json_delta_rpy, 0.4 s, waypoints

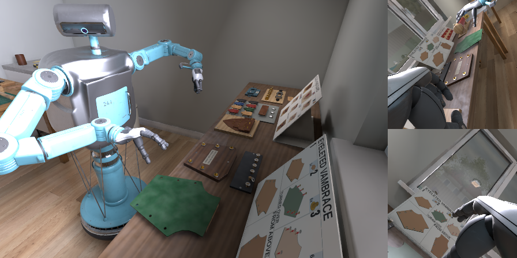R 543 -221 154, 77 0 -64, 64 0 77, 96, tips 15 -12 123, 21 106 124, 4 107 125. L 440 332 173, 9 -12 -99, -61 77 -15, 13, tips 18 -27 106, 18 -67 108, 6 -44 74. Base. Camera 904 -680 569, -37 79 -49, 90 44 1

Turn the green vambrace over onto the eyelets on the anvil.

{"right": {"position": {"x": 0.8, "y": -0.3, "z": -0.5}, "rotation": {"roll": 0.1, "pitch": 0.1, "yaw": 0.0}, "thumb": {"thumb_x": 0.0, "thumb_y": 0.1, "thumb_z": 0.0}, "index": {"index_x": 0.0, "index_y": -0.4, "index_z": 0.1}, "middle": {"middle_x": 0.0, "middle_y": -0.2, "middle_z": 0.1}}, "left": {"position": {"x": 0.7, "y": 0.0, "z": -0.2}, "rotation": {"roll": 0.0, "pitch": 0.1, "yaw": 0.0}, "thumb": {"thumb_x": -0.1, "thumb_y": 0.3, "thumb_z": -0.2}, "index": {"index_x": 0.0, "index_y": 0.1, "index_z": -0.1}, "middle": {"middle_x": -0.1, "middle_y": -0.4, "middle_z": -0.4}}, "base": {"forward": -47.9, "left": 30.3, "turn_left": 0.0}}
